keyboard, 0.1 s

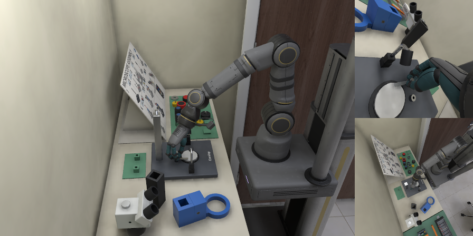R -14 733 826, -2 100 -2, -77 -2 -64, 4, tips 13 31 104, 20 46 106, 5 50 105. Base. Camera 1597, -1 57 82, 100 2 0

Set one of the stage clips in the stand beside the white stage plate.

> x4 thumb 0 -3 1 index 0 2 1 middle 0 2 1
